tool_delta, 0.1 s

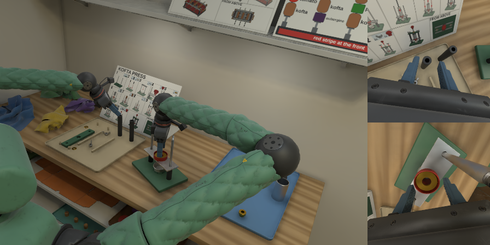R -19 715 1044, 1 100 -1, -11 -1 -99, 60. L -252 696 1310, 59 77 26, 40 0 -92, 40. Base. Camera 843, 5 48 87, 99 -11 0

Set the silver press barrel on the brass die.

R498528464500500500500 L500500500 B500500500
